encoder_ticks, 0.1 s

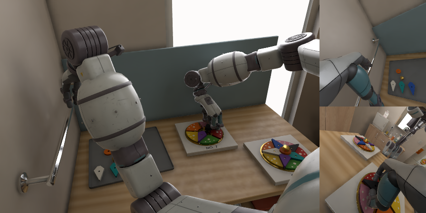R joints 85 56 -101 72 113 -98 -144, 574 -474 43, -3 1 -100, -92 38 4, 16, tips 24 32 133, 26 82 135, 9 54 87. L joints 54 -10 -6 106 -10 -115 3, 723 70 360, 0 0 -100, -100 0 0, 119, tips 21 14 152, 30 -130 154, 6 -130 154. Torso joints 561. Base. Camera 104 377 723, 60 -63 -50, -74 -67 -5
3017,2681,897,2868,3337,934,412,16,24,32,133,26,82,135,9,54,87,2663,1930,1978,3253,1931,739,2086,119,21,14,152,30,-130,154,6,-130,154,561,0,0,2048

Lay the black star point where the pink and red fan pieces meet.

3011,2679,898,2863,3335,937,408,15,24,32,133,26,80,135,9,54,88,2663,1930,1978,3253,1931,739,2086,119,21,13,152,30,-130,154,6,-130,154,561,0,0,2048
